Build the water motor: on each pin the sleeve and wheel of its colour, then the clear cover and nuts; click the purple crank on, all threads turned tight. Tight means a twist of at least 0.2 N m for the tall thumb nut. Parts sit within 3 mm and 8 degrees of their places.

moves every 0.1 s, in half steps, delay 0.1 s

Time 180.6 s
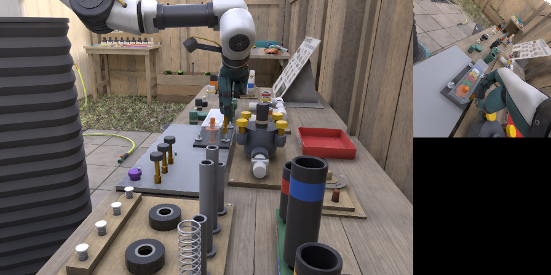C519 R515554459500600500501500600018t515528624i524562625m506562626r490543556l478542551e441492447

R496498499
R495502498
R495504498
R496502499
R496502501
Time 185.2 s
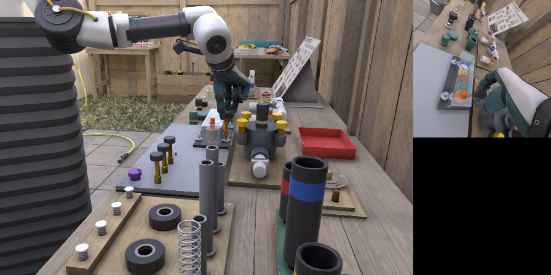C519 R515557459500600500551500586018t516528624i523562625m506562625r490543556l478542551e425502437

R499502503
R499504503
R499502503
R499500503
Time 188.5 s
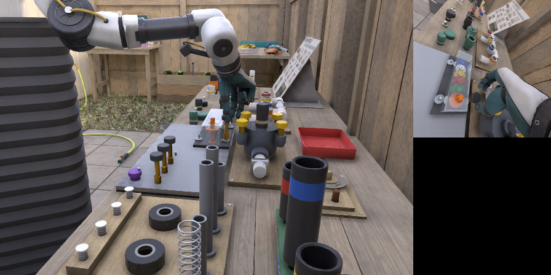C519 R518558461500600499551501586034t509519624i523568626m506569626r490540563l479539558e429501442

R451496500t508510500r500500502
R456496473t507512499
R485496457t502505499
R516498460t499499500r500500501l500500501
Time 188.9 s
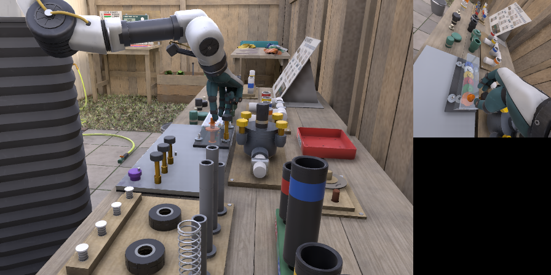C519 R510558460500600500551500586026t517528624i523568626m506569626r490540565l479539559e421504435

R539500467t498497500
R546500475m499492497
R542500504m499490497
R527498535i499492499m500497499
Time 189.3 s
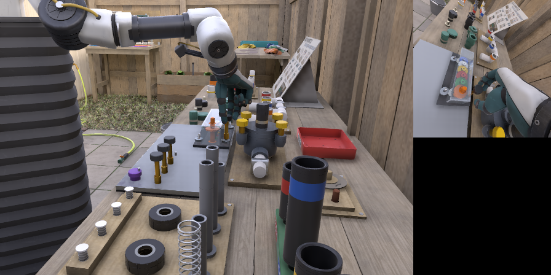C519 R517558455500600501551500586030t515526624i524574626m506569625r490540566l478539560e428500437

R500496549m500501500
R478494540i500499500m500502501
R461496529i500501500
R457496522t506504500
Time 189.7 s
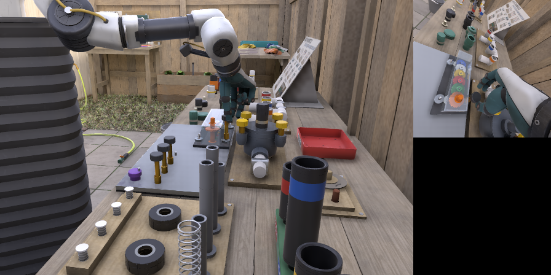C519 R518558461500600499551501586032t508521624i524567626m506568625r490540566l478539560e429501442

R453496498t510508500
R458496472t508510499
R485498457t503504500
R518498462t499500500
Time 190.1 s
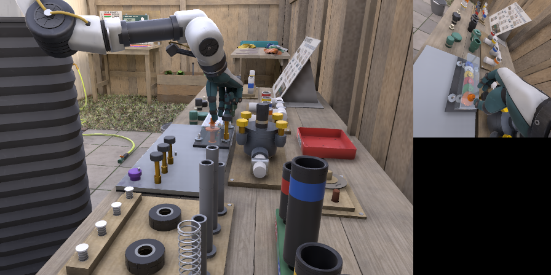C519 R510558460500600500551500586027t517527624i524568626m506570626r490540566l478539560e421504435

R541498466
R546500475t498498500m499491498
R540498505t499499500m499490497
R527498535i498492499m500497499
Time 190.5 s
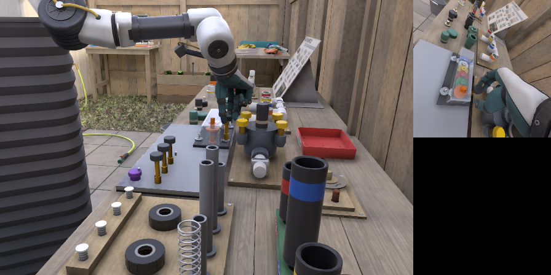C519 R517558455500600501551500586030t516526624i525574626m506568625r490540566l478539560e427500437

R502496548i499495499m500501500
R478494540i500499500
R463494528i500501500
R457496522
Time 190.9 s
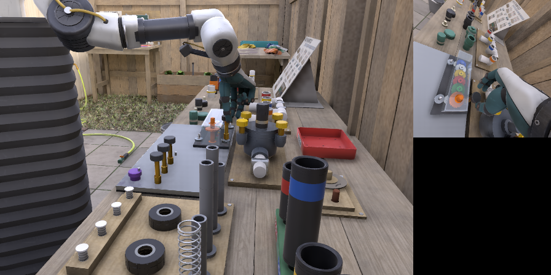C519 R518559461500600499551501586033t508520624i524567625m506568625r490540566l478539560e429501442

R455496499t509509500
R458496472t507510499
R486496456t502504499
R518498460t499500500
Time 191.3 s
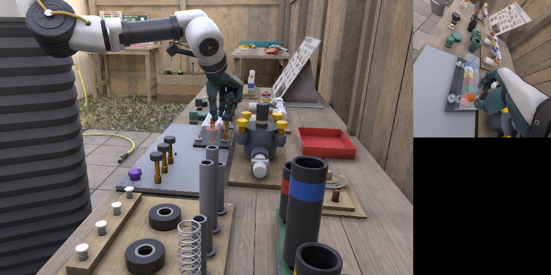C519 R510558460500600500551500586027t517527624i524568625m506569625r490540566l478539560e421504435

R539498467t498498500
R546500475m499492498
R542500504m499490498
R529498534i498492499m500497499
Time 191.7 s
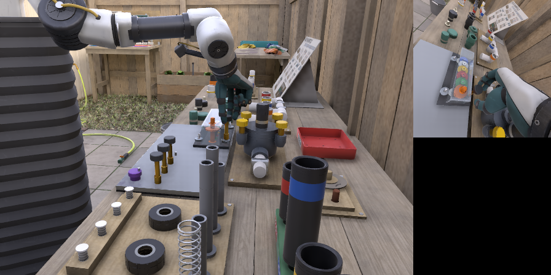C519 R517558455500600500551500586031t515526624i525574626m506569625r490540566l478539560e427500437

R500496549m500500501
R477494538i500499500m500502501
R461496529
R457496522t506504500
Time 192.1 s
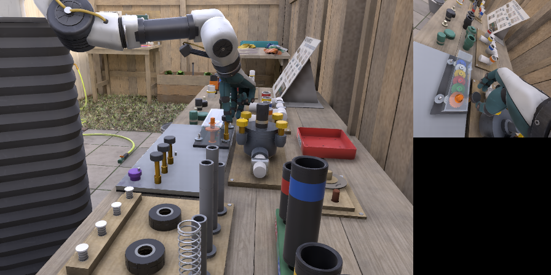C519 R518559461500600499551501586032t508521624i523567625m506568625r490540566l478539560e429501442

R453496500t509508500i500501500
R458496472t508510500
R487496458t503504500
R518496460t499500500
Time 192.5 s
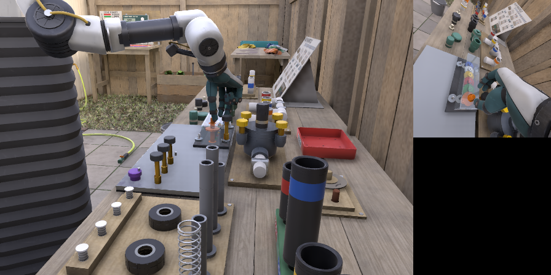C519 R510558460500600500551500586027t517527624i523568625m506570626r490540566l478539560e421504435

R541498466t498498500
R546500475m499491498
R542500504t499499500m499490497
R529498534i498492499m500497499
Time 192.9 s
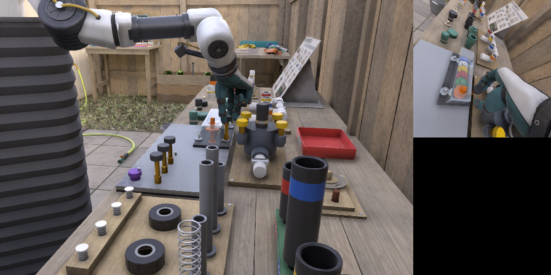C519 R517558455500600500551500586031t516526624i525574626m506568625r490540566l478539560e427500437

R502496548m500501500
R478494540i500499500
R461494529
R457496522t506504500
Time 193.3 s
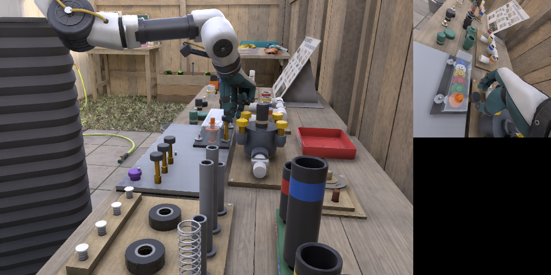C519 R518559461500600499551501586032t508520624i523567625m506568625r490540566l478539560e429501442

R453496500t510508500
R458496472t508510499i500501500
R485496459t502504499
R518498462t499500500
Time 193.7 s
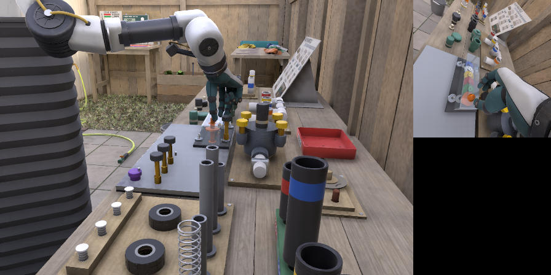C519 R510558460500600500551500586027t517527624i523568625m506569625r490540566l478539560e421504435

R541498466t498498500
R544500474m499492498
R521498499t499499500m499491498
R494498525i499492499
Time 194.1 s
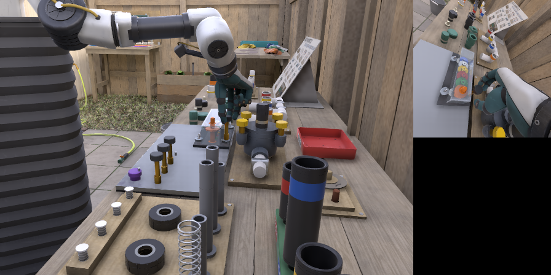C519 R517558456500600501551500586031t516525624i525575626m506569625r490540566l478539560e427500437

R483496529i499492498m500500501
hold
Ri500499500m500502500
Ri500502501m500501500
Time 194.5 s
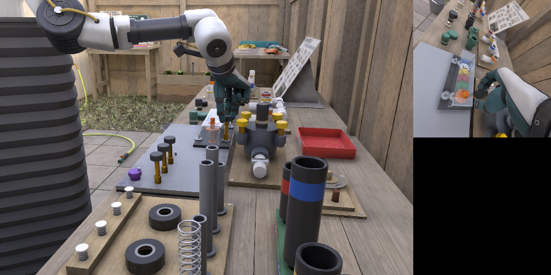C519 R515558459500600500551500586027t515525624i523566624m506568626r490540566l478539560e426502438

R499496503
hold
hold
R518496504
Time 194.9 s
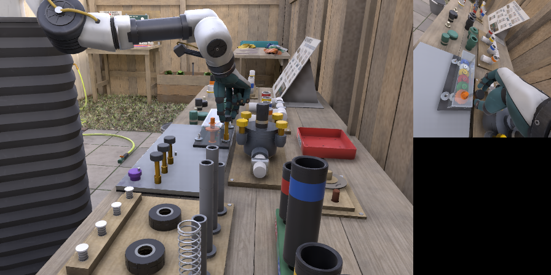C519 R515558459500600500551500586028t515525624i523568625m506569626r490540566l478539560e426502438

R533496509
R519496519
R488498526
R466498525t501505500
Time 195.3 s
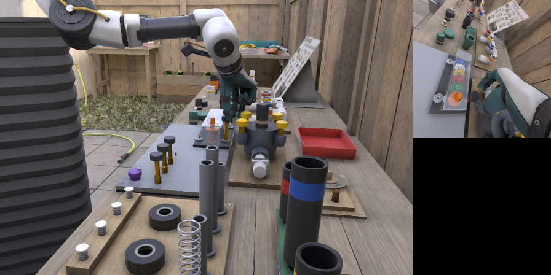C519 R519558461500600500551500586033t513520625i523568625m506569626r490540566l478539560e430501442

R457498522t504507500
R451496498t508510499
R456496473t508512499
R485496459t503505499
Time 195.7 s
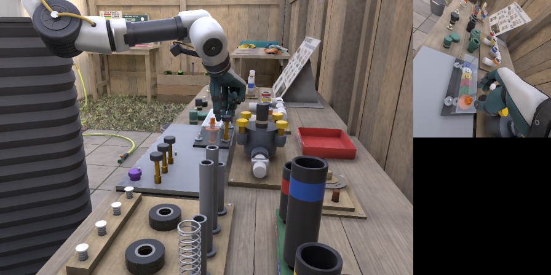C519 R512558462500600500551500586028t515526624i523568625m506569626r490540566l478539560e423504438

R516498462t499499500
R539498467t498497500
R546500475m499491498
R542500504m499490497
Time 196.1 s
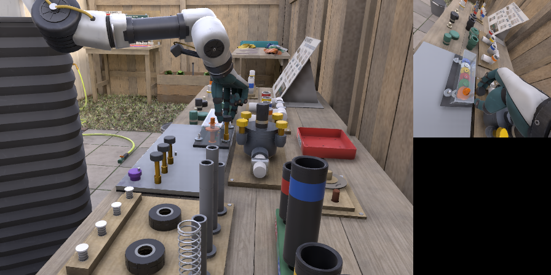C519 R515558456500600501550499586032t516526624i525574626m507573627r490540566l478539560e425501435

R527498535i498492499m500497499
R500496549m500501500
R478494540i500499500
R461496529
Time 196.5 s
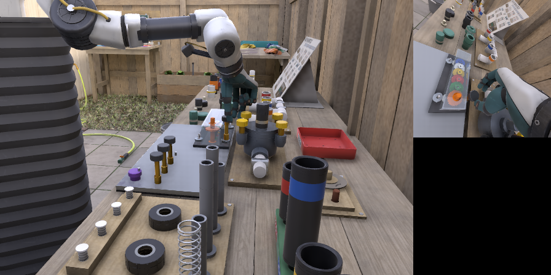C519 R519559460500600500551500586029t512523624i523567625m506567625r490540566l478539560e431500442

R457496522t506504500i501501500
R453496500t509508500
R458496472t508510500
R485498457t502504500
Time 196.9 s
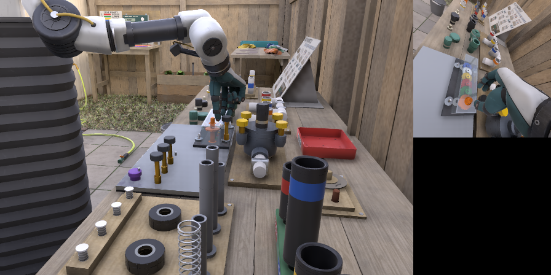C519 R511558462500600500551500586028t515525624i524568625m506568625r490540566l478539560e423504438

R518498460t499500500
R541498466
R548500474m499492499
R540500505t499499500i498497499m499490498
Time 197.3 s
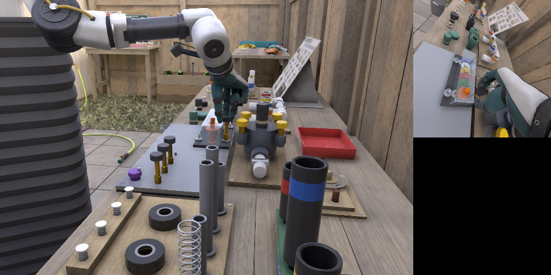C519 R515558456500600501550499586032t516526624i526574626m507573626r490540566l478539560e425501435

R527498535i497492499m500497499
R502496548m500501500
R478492540i500499500
R463494528
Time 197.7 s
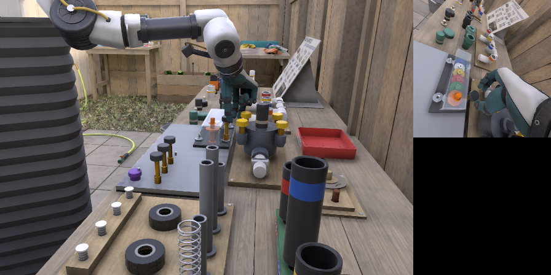C519 R519559460500600500551500586030t512523625i523567625m506568625r490540566l478539560e431500442

R457496522t506504500i501501500
R455496499t509508499
R458496472t508510499
R485496457t502504499
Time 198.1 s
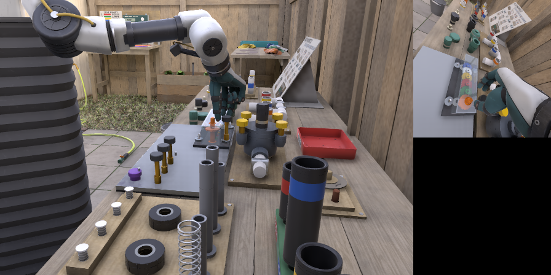C519 R512558462500600500551500586028t516525624i524568625m506568625r490540566l478539560e423504438

R516498460t499500500
R541498466
R546500475m499491498
R542498504m499490498
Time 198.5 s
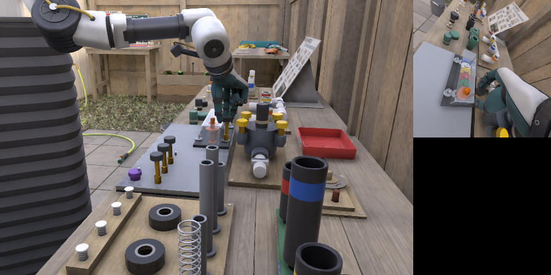C519 R515558456500600501550499586032t516526624i526574626m507573626r490540566l478539560e425501435

R527498535t499499500i497492499m500496499
R502496548m500501500
R478494540i500499500
R463494528
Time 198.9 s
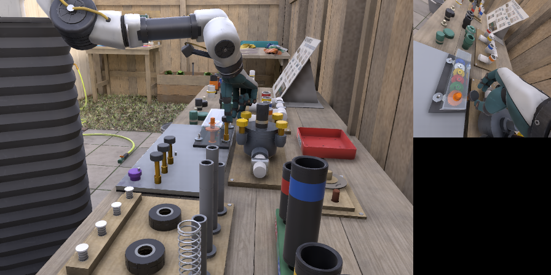C519 R519559460500600500551500586029t512523624i523567625m506567625r490540566l478539560e431500442

R457496522t506504500
R453496500t509508500i500501500
R458496472t508510500
R486498456t502504500
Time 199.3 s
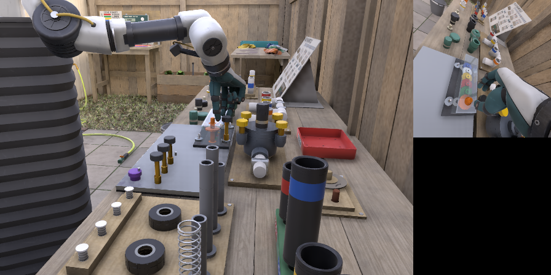C519 R511558462500600500551500586028t516525624i524568625m506568625r490540566l478539560e423504438

R518498460t499500500
R539498467
R544498474m498491498
R523498498t499499500m499489498
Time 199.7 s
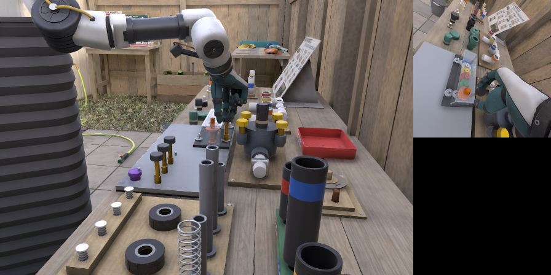C519 R514558457499600501550499586032t516526624i526573626m507574626r490540566l478539560e425501435

R496496525i498492499
R483496529i498492499m500501500
Ri499494499
Ri500499500
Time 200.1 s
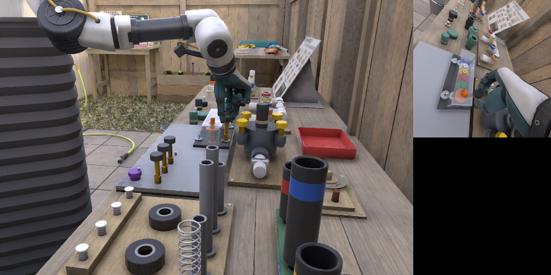C519 R515559459500600500551500586027t515525624i523567625m506567625r490540566l478539560e426502438

R499496504i500501500
hold
R499498503t500498500i500504500m500502500
R499500503499496498500
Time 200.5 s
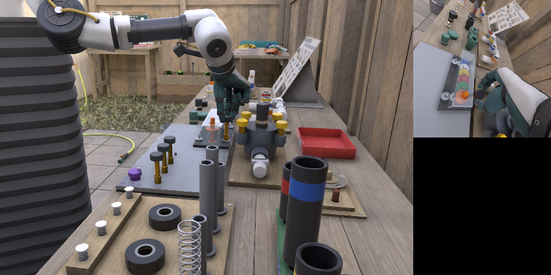C519 R515558459500600500551500586028t515525624i523568625m506568625r490540566l478539560e426502438

R499500503499478498500
R499498503500450500500
R499496503500436500500
R499496503500442500500
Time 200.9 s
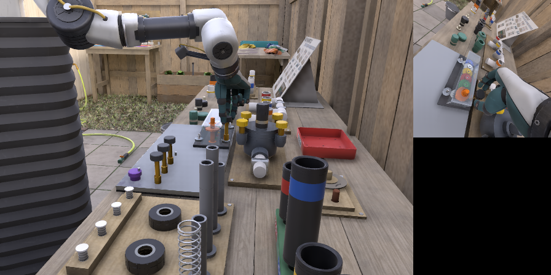C519 R515559459500600500532500595032t515523624i523571625m506570625r490540566l478539560e430500441

R497496503500460500500t500506500i500495500m500496500
R496494501500480500500
Rt500506500i500495500m500496500
Rt500500499i500495500m500496500
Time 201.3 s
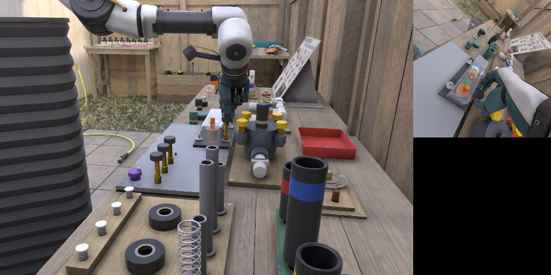C519 R516559460500600500509500600025t515526625i523566625m506567625r490540566l478539560e440493448

R496496501500500500500i500495500m500496500
R497496503t500499500i500495500m500495500
Ri500501500m500495500
Ri500501500m500495500
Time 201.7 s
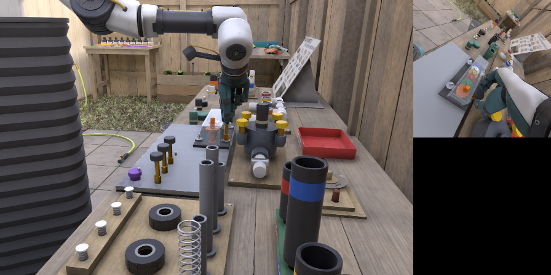C519 R515559460500600500509500600022t515525625i524562626m506562625r490540566l478539560e440493448

Rt500503500i500498500m500500499
Rt501514497i499492498m500496498r500500499l501500499
Rt502523493i498488496m499491495r500500497l501500497
Rt502523493i498488496m499489496
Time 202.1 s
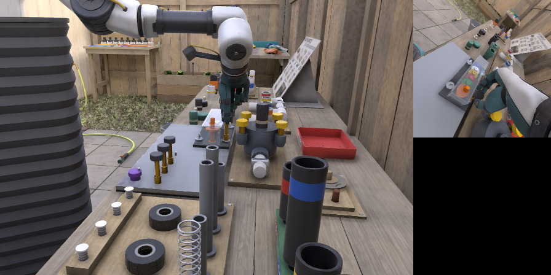C519 R515559460500600500509500600019t515527625i524562626m506561625r490540565l479539559e440493448

R496496501500514500500t502523493i498487496r500500497l501500497
R496496499500538500500m500489496r500500497
R496496499500560500500r500500497l500500498
R495496498500574500500t504526491i498487495m500487494r500500497l500500498
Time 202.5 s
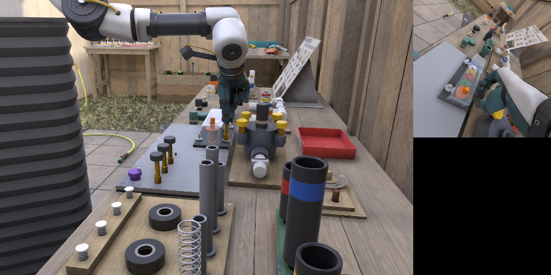C519 R515559460500600500524500597018t513528624i524560626m506560625r490540561l479539555e437496445

R493496498500584500500t507528490i498486495m499485493l500500498
R494496500499588498500t509531488i497485494m499483492r500501497l500501498
R494496502499590498500l500501498
R492496503500590500500
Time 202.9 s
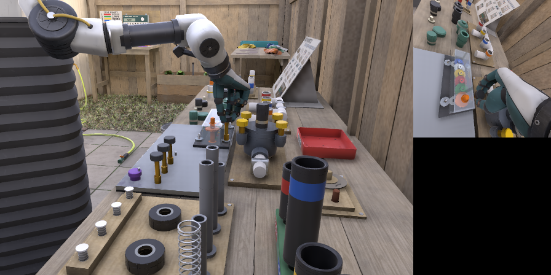C519 R515559460500600500571500570016t511529624i524560626m505561626r491540558l479540553e421505437

R493496505500586500500t510530488i497484493m500483491r499501499l500501499
R493494505500560500500
hold
Rt512529489m499481491r500502499l500501499
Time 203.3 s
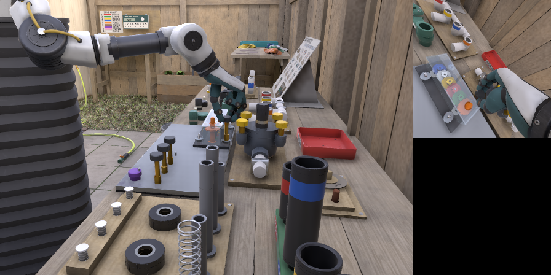C519 R515559459501600500596499530016t510530624i524560625m507562626r490541557l478541552e413512440

hold
hold
R496494506t507517495i498491497m497489495
R498494505500492500500t500502500i500499500m499499500r500499500
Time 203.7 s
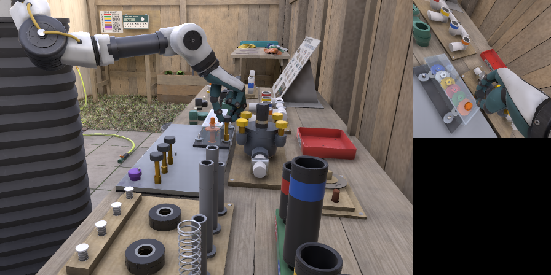C519 R515559459501600500596499529017t511529624i525560625m509562626r490543556l478542551e412512441

R498496505500464500500t500498500i500502500m499502500l500500501
R497496503501434502500t500497500i500504500m500504500
R498496501499416503500t502493500i500510500m500508499r500499502l500499502
R500496500500416500500t504494500i499509500m499508499r500497503l500499503
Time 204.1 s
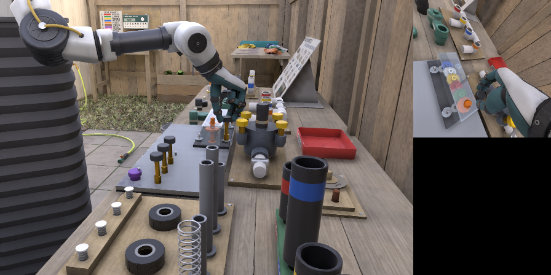C519 R515559460500600500584500555024t510526624i525563625m508566626r490542556l478542551e415509438

R500496500502428499500t504498500i499505500m499504499r500499506l501498505
R498494501502446499500t503507500i499494500m499495500r500500508l501498507
R498494501500470500500t502507500i500494500m499495500
Rt501505500i500494500m499495500
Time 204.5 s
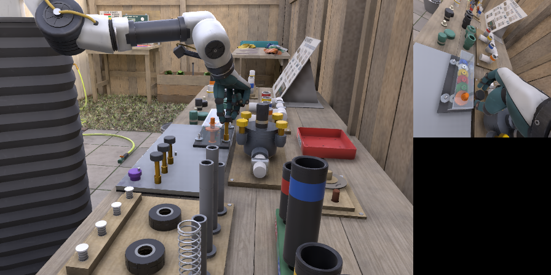C519 R515559460500600501552499585028t514525624i524567626m507569625r490540564l478539558e425503438

Rt500499500i500494500m500495500r500500501
R497496503500500500500i500494500m500495500
Rt500499500i500494500m500495500
Ri500499500m500495500
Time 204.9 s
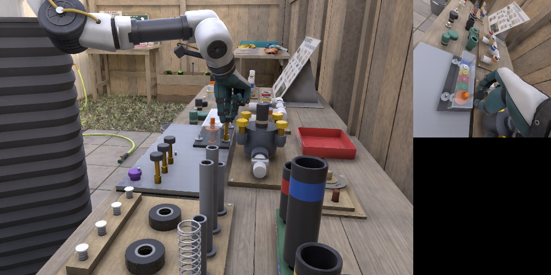C519 R515559460500600500550500587022t515524625i524560626m506563625r490540566l478539560e426502439

Rm500497500
Rt501513497i498492497m500496497r500500499l500500499
Rt502523494i498487496m499492496r500500497l501500497
R497498499500504500500t502524493i498487496m499491496
R496496499500528500500m499490496r500500497l501501497
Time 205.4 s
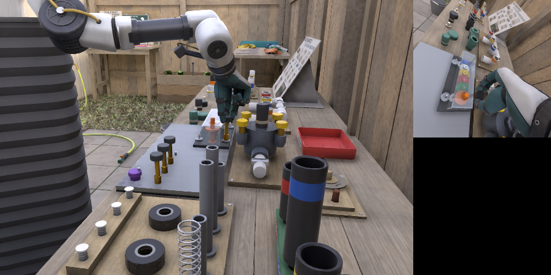C519 R515559460500600500550500587018t515526624i524558626m506561625r490540565l479539559e426502439

R496496499499556498500i497487495r500500497
R494496500499574498500t503524492m500489495r500500497l500500498
R494498500500578500500t506526491i496486494m500487494r500500497l500500498
R496498499500578500500t508529490i496485494m500484493l500500498
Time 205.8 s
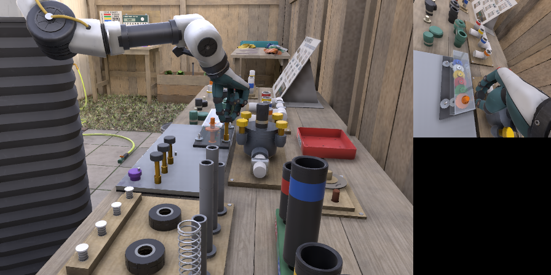C519 R515559460500600500574500568016t511528624i525557626m506562625r490540561l479540555e419506436

R496496501498580501500t510529489i496484493m499482491r500501497l500501498
R496496501498580501500t512529489l500501498
R494496502498574501500t513529489l500501498
R494496502500550500500t515529489m499481491r499501499
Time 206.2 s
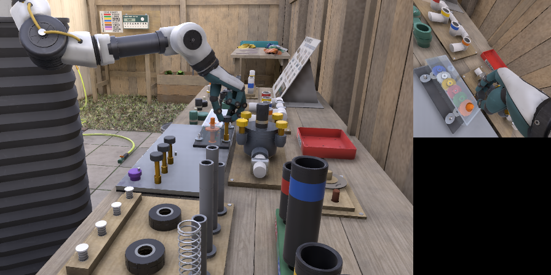C519 R515559460500600501598500522015t508529623i525556625m506563626r490541557l479541553e412513442

R494496502498524501500
R494496502498508501500t518528489m499480490r500501499
hold
Rt519529489i495485493m498479490r500501499
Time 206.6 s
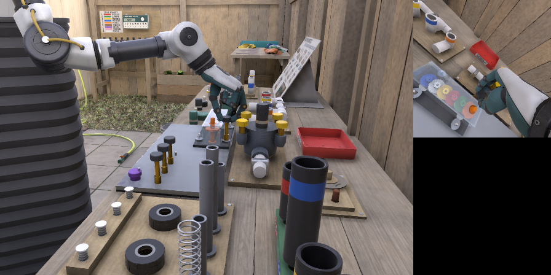C519 R515559460501600500600499500014t506530623i526555625m507564626r490542556l478541551e411515447

R496496499t511515496i497492497m499489495
R497496499501498502500t499500500i499500500m501500500r500499500
R499496498499480503500t496498499i500503500m501502500
R499496498498450501500t497496500i500504500m500503500
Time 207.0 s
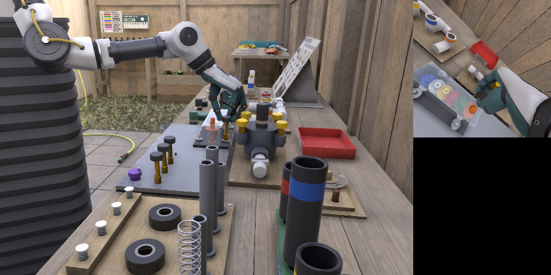C519 R515559460501600501600499501016t510529624i526556625m507565626r490542556l478541551e411515447

R499498498500424500500t500492500i502514500m500507500r500499502l500499501
R499498498500414500500t504493501i499515500m499506500r500499504l501497503
R500494500500412500500t506498501i498511500m499502499r500499507l500498505
R499494503500412500500t505501501i497502500
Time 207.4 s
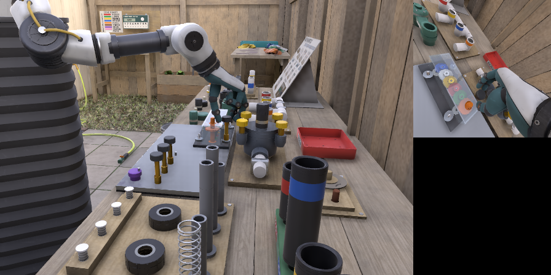C519 R515559460500600500591500542033t509522624i527569625m507572626r490540558l478540553e414510439

R499492503502420499500t503502500r500500504l501499503
R499494503502436499500t502501500l501500502
R499494503502458499500t502506500i500495500m500495500r500500503l500500503
Rt501505500l500501502
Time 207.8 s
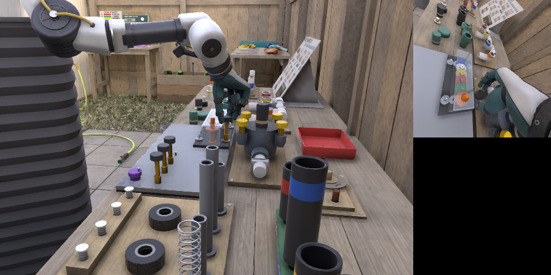C519 R515559460500600500558500582033t514523624i524571625m506571625r490540564l479538557e424503438

R496496501500494500500t501505500i500495500m500495500
Rt500499500i500495500m500495500
Ri500495500m500495500
R499496503i500495500m500495500
